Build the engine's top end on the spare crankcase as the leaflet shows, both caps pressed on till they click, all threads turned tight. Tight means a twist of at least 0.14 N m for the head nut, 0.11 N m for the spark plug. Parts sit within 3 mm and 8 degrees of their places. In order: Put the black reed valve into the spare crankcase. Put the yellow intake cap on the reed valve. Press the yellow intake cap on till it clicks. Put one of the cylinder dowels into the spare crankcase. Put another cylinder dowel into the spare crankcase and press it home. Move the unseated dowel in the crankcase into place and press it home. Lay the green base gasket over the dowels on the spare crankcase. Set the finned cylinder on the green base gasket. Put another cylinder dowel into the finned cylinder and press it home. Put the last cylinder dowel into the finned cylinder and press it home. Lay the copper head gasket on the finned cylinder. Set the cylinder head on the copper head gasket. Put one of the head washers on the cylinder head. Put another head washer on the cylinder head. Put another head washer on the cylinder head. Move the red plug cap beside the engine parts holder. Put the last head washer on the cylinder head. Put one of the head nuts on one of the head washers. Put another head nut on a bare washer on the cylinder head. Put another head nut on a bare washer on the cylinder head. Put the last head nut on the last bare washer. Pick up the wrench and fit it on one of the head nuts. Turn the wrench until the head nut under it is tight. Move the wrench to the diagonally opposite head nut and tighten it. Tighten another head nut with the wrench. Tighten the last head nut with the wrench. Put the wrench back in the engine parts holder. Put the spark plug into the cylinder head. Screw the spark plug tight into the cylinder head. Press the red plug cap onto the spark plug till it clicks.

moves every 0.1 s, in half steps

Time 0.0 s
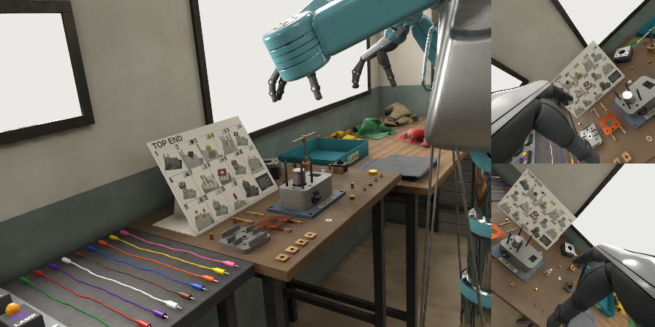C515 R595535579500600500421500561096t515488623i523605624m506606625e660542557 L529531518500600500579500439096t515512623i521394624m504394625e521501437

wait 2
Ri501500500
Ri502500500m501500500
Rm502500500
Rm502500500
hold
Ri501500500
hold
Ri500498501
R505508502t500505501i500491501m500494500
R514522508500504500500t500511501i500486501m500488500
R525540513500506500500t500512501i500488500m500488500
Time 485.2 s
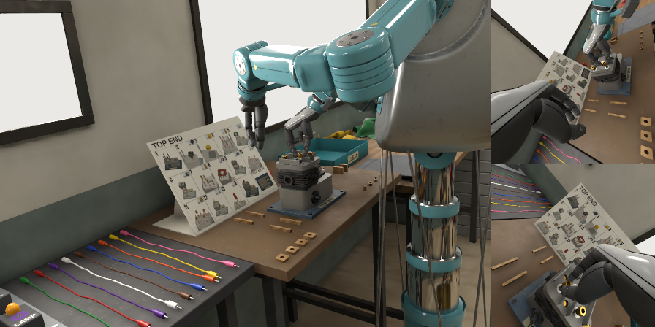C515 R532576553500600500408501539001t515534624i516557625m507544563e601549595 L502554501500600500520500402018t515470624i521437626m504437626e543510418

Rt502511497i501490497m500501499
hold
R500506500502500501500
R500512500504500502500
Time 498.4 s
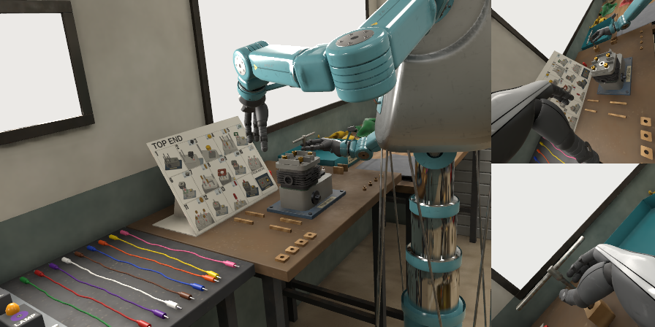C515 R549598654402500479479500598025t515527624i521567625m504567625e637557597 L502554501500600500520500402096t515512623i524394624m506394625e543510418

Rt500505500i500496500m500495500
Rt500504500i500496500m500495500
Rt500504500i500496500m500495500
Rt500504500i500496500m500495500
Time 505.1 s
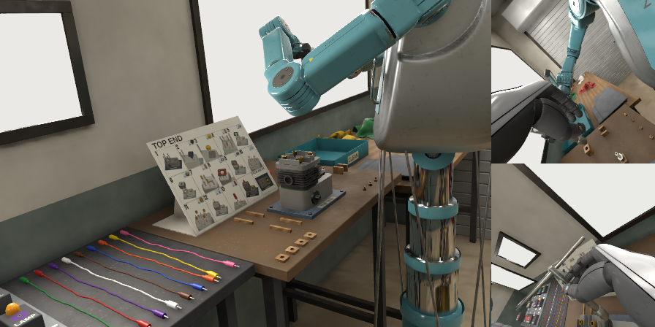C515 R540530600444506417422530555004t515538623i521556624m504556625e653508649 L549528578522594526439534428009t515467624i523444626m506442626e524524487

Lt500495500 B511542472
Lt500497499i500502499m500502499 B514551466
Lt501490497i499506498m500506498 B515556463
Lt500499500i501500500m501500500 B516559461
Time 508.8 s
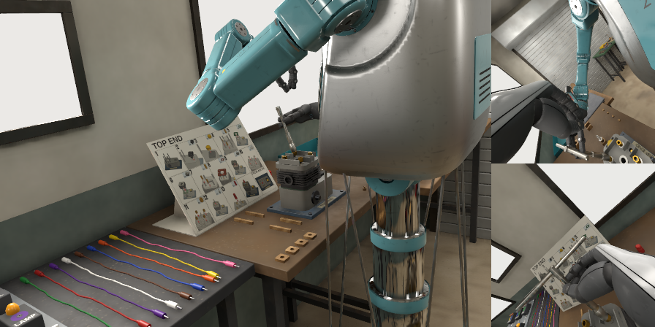C515 R524556577425510434439529574004t515538624i521556624m504556625e644525590 L527528554528594520425534444004t516463624i524444626m506444625e481524471

R506500496503500503500
R507500494506500507500
R510498491508500512500
R513496490509500515500
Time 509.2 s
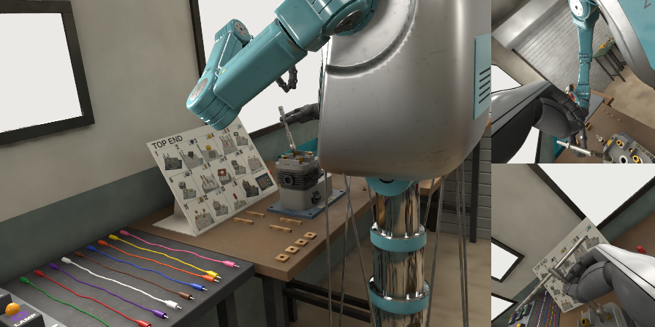C515 R526556576425509434437524574004t515538624i521556624m504557625e646527587 L527528554528594520425534444004t516463624i524444626m506444625e481524471

R513498490511500516500
R513498490511500516500
R513500490511500516500
R513500490511500516500
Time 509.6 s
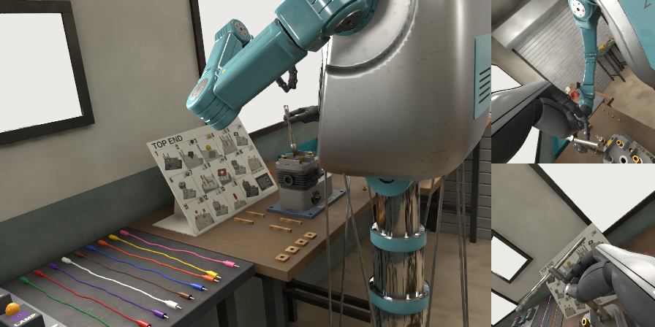C515 R528555574424505435436511576004t515538624i521556624m504557625e649532579 L527528554528594520425534444004t516463624i524444626m506444625e481524471

R512500492511500516500
R510500493510500513500
R506502496505500509500
hold
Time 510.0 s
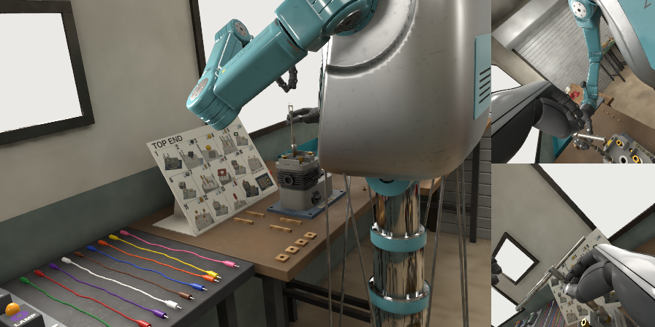C515 R530555572424502435435500576004t515538624i521556624m504556625e650535574 L527528554528594520425534444004t516463624i524444626m506444625e481524471

hold
R500498500502500501500
hold
hold
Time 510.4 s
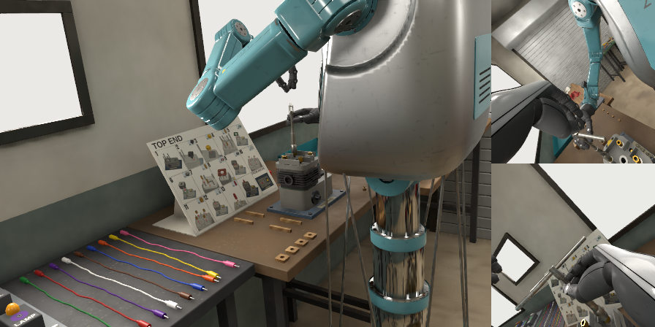C515 R531555572424503435435499576004t515538624i521556624m504556625e650536574 L527528554528594520425534444004t516463624i524444626m506444625e481524471

R499508497t503518493i499489495m500491495
R499514497t502518493i499489496m500492496 L502502501
R500512500t501506498i500496499m500497499 L513510510
Rt500499500i501501500m500501500 L528518521
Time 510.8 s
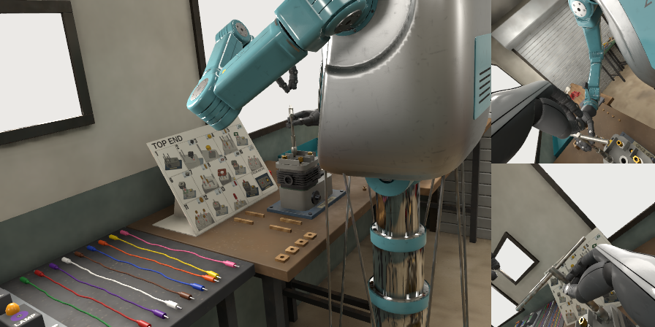C515 R530557572424502435435499576004t515537624i520556624m504556625e649536573 L528529555528594520425534444004t516463624i524444626m506444625e482524472

Rt500498500i501502500m501502500 L546528535
R500500500t500498500i500502500m501502500 L556536542
R500508500498500499500t500498500i500502500m500503500e497508492 L551542538
R501518503497500501500t500495500i500506500m500507500 L537542530
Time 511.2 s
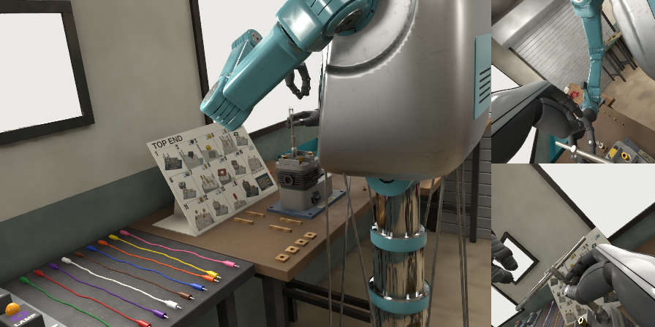C515 R530558572424502435435499576009t514535624i521559624m505559625e649537572 L538536562528594520425534444004t516463624i524444626m506444625e488527478

R501524503497500503500t500494500i500507501m500507500 L519540517
R501522503t501494500i500505501m500505500 L504536506
R499514502i500503501 L497522501
hold
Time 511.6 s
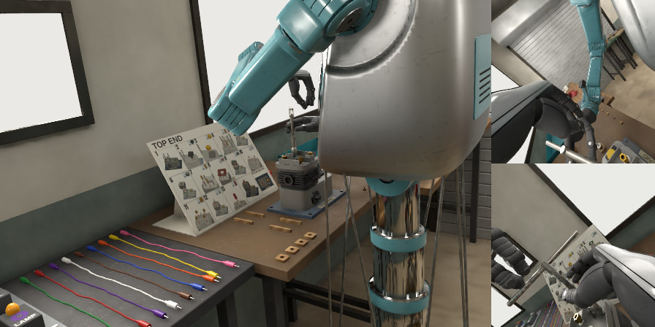C515 R531562573424500435435499576021t515529624i521565625m505566625e648539571 L541543564528594520425534444004t516463624i524444626m506444625e491530479

hold
R500500500498500499500t500499501
hold
hold
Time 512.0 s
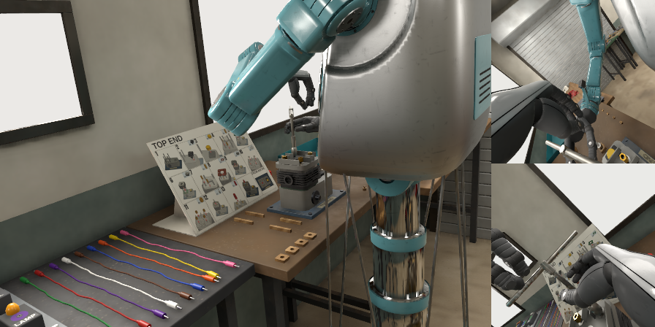C515 R530562573424500435435500576024t515527625i521566625m505566625e648539571 L540543564528594520425534444004t516463624i524444626m506444625e491530479

L499508497
L495518496
L488524493
L481522487
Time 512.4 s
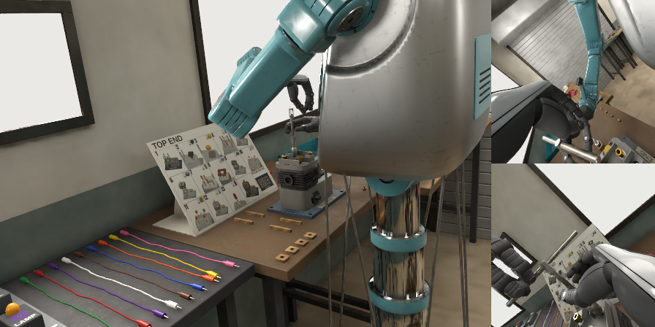C515 R530562573424500435435500576024t515527625i521566625m505566625e648539571 L539547563528594520425534444004t516463624i524444626m506444625e491531477

L470516480
L456510476
L433504488
L416502507
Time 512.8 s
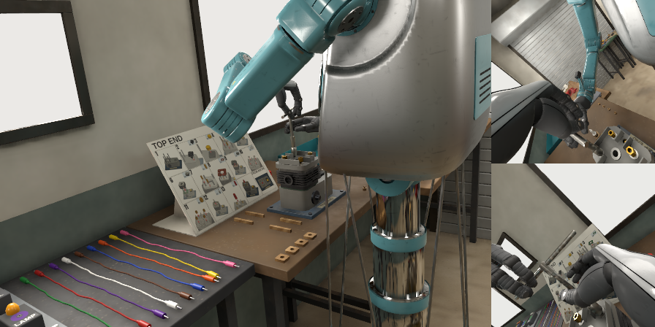C515 R530562573424500435435500576024t515527625i521566625m505566625e648539571 L528548560528594521425534444004t516463624i524444626m506444625e488531472

L418500538
L438500567
R502500501 L475500587
L512500591e530452581
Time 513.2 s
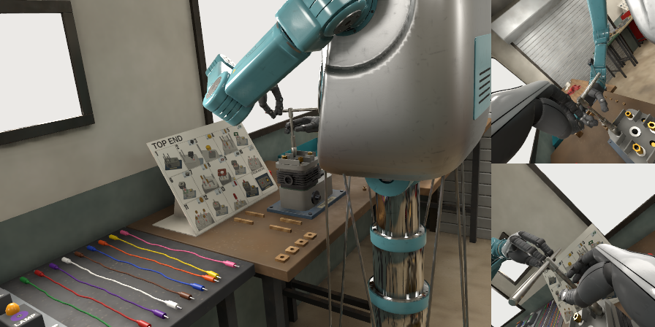C515 R530562573424500435435500576024t515527625i521566625m505566625e648539571 L518549574528594520425535444004t516463624i524444626m506444625e489524482

L549500576e524452565
L575500553e514460543
L588500515e495476511
L589500478e472484483
